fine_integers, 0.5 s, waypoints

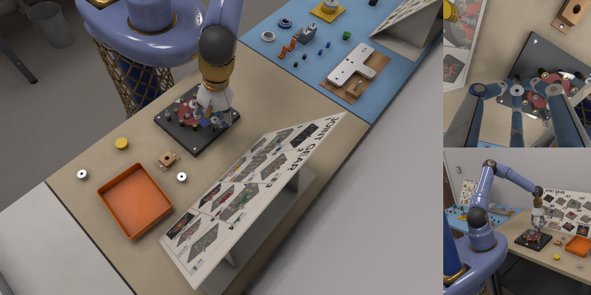R 459 -123 925, -1 -1 -100, -100 5 1, 20, tips 0 -17 146, 14 9 146, -18 10 146. Base. Camera 736 -418 1517, -30 36 -88, 73 68 3
45893,-12253,92523,21583,-22626,58,2007,0,-1709,14603,1439,898,14562,-1760,961,14603,0,0,0

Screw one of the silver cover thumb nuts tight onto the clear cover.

45853,-12355,92614,23225,-20961,87,2575,0,-2045,14643,1668,1079,14596,-2035,1146,14675,1,14,0
